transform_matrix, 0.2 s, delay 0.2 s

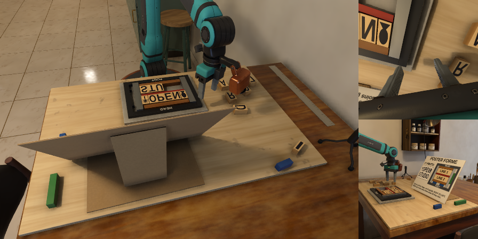R 551 285 79, 0 -1 -100, -74 67 -1, 64. Camera 1215 202 593, -70 -2 -71, -6 100 3
matrix: -0.668 -0.744 0.001 0.551 -0.744 0.668 -0.010 0.285 0.007 -0.007 -1.000 0.079; gripper: 0.064

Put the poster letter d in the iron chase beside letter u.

matrix: -0.981 -0.196 0.002 0.580 -0.196 0.981 -0.002 0.402 -0.001 -0.002 -1.000 0.077
